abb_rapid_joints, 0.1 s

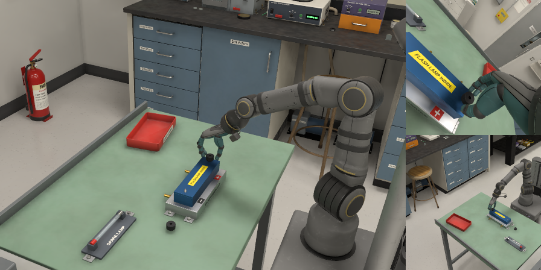R joints -56 -10 -72 123 1 25 -17, 455 -95 87, 0 0 -100, 100 -3 0, 31, tips 12 17 104, 18 61 105, 3 61 105. Torso joints 467. Base. Camera 43 1015 842, 32 -80 -50, -92 -40 5
MoveAbsJ [-56.2,-9.6,-72.0,122.6,1.1,24.9,-17.5], vmax, fine, tool0;
g_MoveTo 31.1;
Set_thumb [12.2,17.5,104.1];
Set_index [18.1,61.0,105.5];
Set_middle [3.0,61.3,104.7];
Set_torso [466.8];
Set_base [0.0,0.0,0.0];

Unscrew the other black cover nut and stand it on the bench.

MoveAbsJ [-32.8,-5.1,-42.4,124.4,-30.6,26.8,39.8], vmax, fine, tool0;
g_MoveTo 31.4;
Set_thumb [12.3,17.6,104.1];
Set_index [18.1,61.0,105.4];
Set_middle [3.0,62.1,104.6];
Set_base [0.1,-0.1,0.0];
